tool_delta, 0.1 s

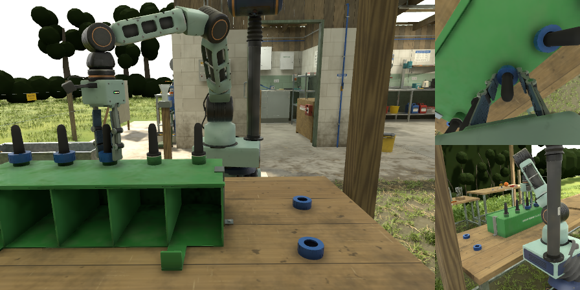R -290 173 736, 0 100 0, -87 0 50, 49. Base. Camera 350, 0 21 98, 100 1 0

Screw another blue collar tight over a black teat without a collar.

R500500496501500512490 B500500500
